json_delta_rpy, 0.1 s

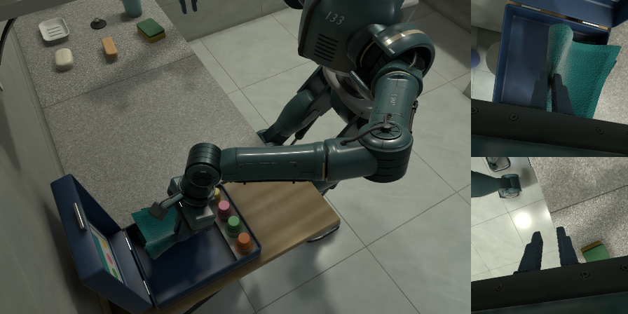R 370 -330 166, 1 18 -98, 100 0 1, 22. L 614 344 105, 34 4 -94, 12 -99 0, 8. Base. Camera 632 701 837, -22 -54 -81, -93 38 0

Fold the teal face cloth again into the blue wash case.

{"left": {"position": {"x": -1.8, "y": 10.7, "z": -9.7}, "grip": 0.05}}
